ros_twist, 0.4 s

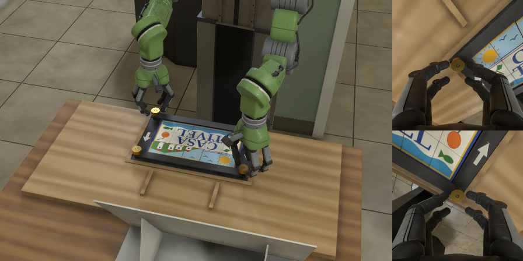R 336 -124 56, 0 0 -100, 65 -76 0, 32, tips 18 -23 147, 18 24 147, -18 23 147, -18 -23 146. L 470 210 56, 0 0 -100, -62 -79 0, 31, tips 19 24 147, 18 -23 147, -18 -24 147, -18 23 146. Base. Camera 1394 403 1004, -70 -26 -66, -35 94 1

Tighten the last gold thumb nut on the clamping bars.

right_twist: {linear: {x: 0.000, y: -0.001, z: 0.001}, angular: {x: 0.00, y: -0.01, z: -0.07}}
right_gripper: {position: 0.008}
right_thumb: {thumb_x: 0.000, thumb_y: 0.015, thumb_z: 0.000}
right_index: {index_x: 0.000, index_y: -0.013, index_z: 0.000}
right_middle: {middle_x: 0.000, middle_y: -0.014, middle_z: 0.000}
right_ring: {ring_x: 0.000, ring_y: 0.011, ring_z: 0.003}
left_twist: {linear: {x: -0.001, y: -0.001, z: -0.001}, angular: {x: 0.00, y: 0.00, z: -0.08}}
left_gripper: {position: 0.020}
left_thumb: {thumb_x: 0.000, thumb_y: -0.015, thumb_z: 0.001}
left_index: {index_x: 0.000, index_y: 0.015, index_z: 0.000}
left_middle: {middle_x: 0.000, middle_y: 0.017, middle_z: 0.001}
left_ring: {ring_x: 0.000, ring_y: -0.013, ring_z: 0.000}
cmd_vel: {linear: {x: 0.000, y: 0.000}, angular: {z: 0.000}}
